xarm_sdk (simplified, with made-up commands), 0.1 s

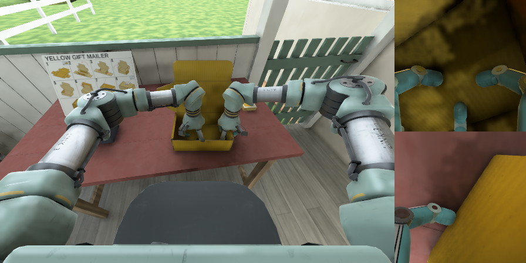R 514 -137 -1, 1 0 -100, 0 100 0, 6, tips 0 -15 130, 5 6 127, -8 6 128. L 514 15 3, 1 -3 -100, -1 100 -3, 48, tips 0 31 133, 28 -17 133, -28 -16 133. Base. Head 0 49. Camera 97 3 512, 66 0 -75, 0 -100 0
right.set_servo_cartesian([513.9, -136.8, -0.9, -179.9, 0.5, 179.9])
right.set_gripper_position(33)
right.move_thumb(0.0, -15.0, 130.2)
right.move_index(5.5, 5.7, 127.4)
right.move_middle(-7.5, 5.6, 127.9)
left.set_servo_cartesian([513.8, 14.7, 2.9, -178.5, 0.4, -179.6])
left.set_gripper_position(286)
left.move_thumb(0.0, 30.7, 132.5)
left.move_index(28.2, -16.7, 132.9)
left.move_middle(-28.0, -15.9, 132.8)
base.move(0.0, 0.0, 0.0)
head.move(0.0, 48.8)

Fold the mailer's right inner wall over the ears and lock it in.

right.set_servo_cartesian([514.1, -134.9, -5.6, -180.3, 0.2, 180.0])
right.set_gripper_position(0)
right.move_thumb(0.0, -13.0, 129.2)
right.move_index(3.5, 4.7, 126.4)
right.move_middle(-5.5, 4.6, 126.9)
left.set_servo_cartesian([513.1, 16.5, 11.0, -178.5, 0.3, -179.6])
left.set_gripper_position(297)
left.move_thumb(0.0, 30.8, 134.5)
left.move_index(30.3, -17.9, 135.8)
left.move_middle(-27.9, -15.7, 132.8)
base.move(0.0, 0.1, 0.0)
head.move(0.0, 48.7)
